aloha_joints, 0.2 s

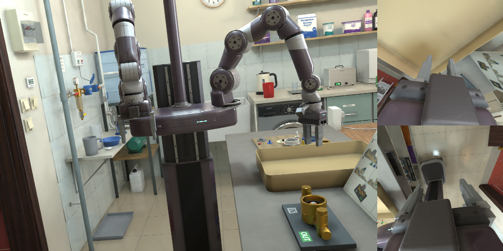R joints -6 -4 26 126 0 31 6, 310 -159 1133, 0 0 -100, 0 -100 0, 94. L joints 62 26 26 110 3 17 56, 221 481 1018, 2 0 -100, 86 50 1, 40. Torso joints 854. Base. Camera 1498 -14 1394, -98 2 -20, 5 99 -11
[1.077, 0.455, 0.459, 1.921, 0.050, 0.302, 0.973, 0.42, -0.112, -0.066, 0.454, 2.207, 0.000, 0.549, 0.112, 1.00, 0.854, 0.000, 0.000, 0.000]

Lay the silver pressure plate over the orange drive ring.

[1.126, 0.452, 0.461, 1.926, 0.010, 0.301, 1.016, 0.42, -0.113, -0.066, 0.454, 2.206, -0.002, 0.548, 0.115, 1.00, 0.854, 0.000, 0.000, 0.000]
